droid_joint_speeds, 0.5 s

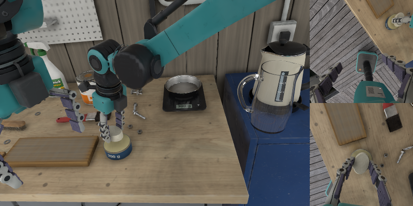R joints -15 55 123 0 78 0, 725 9 88, 20 5 -98, 26 -97 0, 45. L joints 2 19 113 0 90 18, 549 195 267, 0 0 -100, 34 -94 0, 116. Torso joints 271. Camera 221 208 527, 67 -49 -56, -65 -76 -11

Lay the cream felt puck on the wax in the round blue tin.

[0.01, 0.08, 0.07, 0.00, 0.00, -0.02, 0.63, 0.00, 0.00, 0.00, 0.00, 0.00, 0.00, 0.00, 0.000]
